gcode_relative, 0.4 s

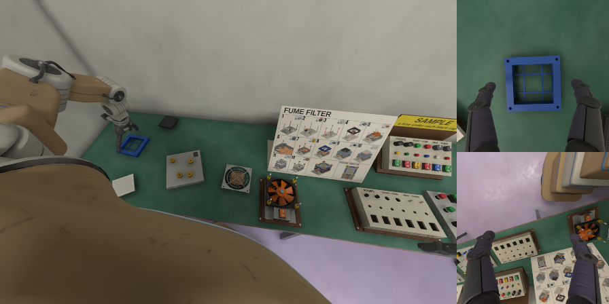R 271 -363 313, 0 0 -100, 0 100 0, 126, tips 0 -74 146, 0 74 147. L 274 711 57, -9 33 -94, 97 26 0, 126, tips 0 75 146, 0 -74 147. Base. Head 28 55. Camera 80 35 649, 50 27 -82, 47 -88 0

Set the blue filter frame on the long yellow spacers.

T2 G91 G1 X0.0 Y-1.7 Z0.1
